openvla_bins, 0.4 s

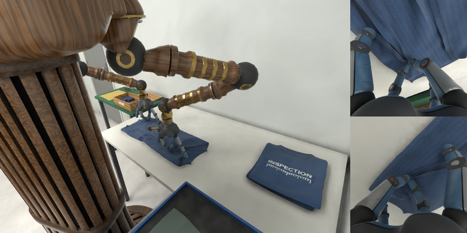R -28 189 1062, 8 88 47, 70 -39 60, 0, tips 0 -8 180, 115 0 177, 0 11 180, -127 0 173. L -225 20 1402, 9 88 46, -55 43 -72, 0, tips 0 10 180, 116 0 177, -1 -9 181, -116 0 177. Base. Camera 694, -8 -88 -47

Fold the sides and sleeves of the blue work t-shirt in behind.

128 128 128 128 128 128 0 128 128 128 128 128 128 128 128 128 128 128 128 128 141 134 128 128 128 0 128 128 128 128 128 128 128 128 128 128 128 128 128 128 128
